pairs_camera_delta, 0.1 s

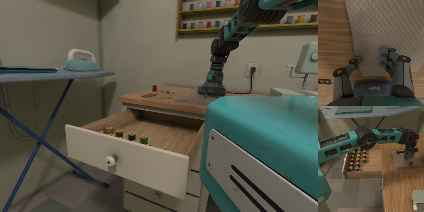R 265 -56 820, -8 94 34, -94 -18 28, 39, tips 0 -28 121, 19 26 123, 0 26 123, -19 26 123. Camera 936, 4 -97 -24

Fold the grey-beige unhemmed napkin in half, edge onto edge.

position x=-1 y=+12 z=+3 grip=+1 thumb thumb_x=+0 thumb_y=+0 thumb_z=+0 index index_x=+0 index_y=+0 index_z=+0 middle middle_x=+0 middle_y=+0 middle_z=+0 ring ring_x=+0 ring_y=+0 ring_z=+0
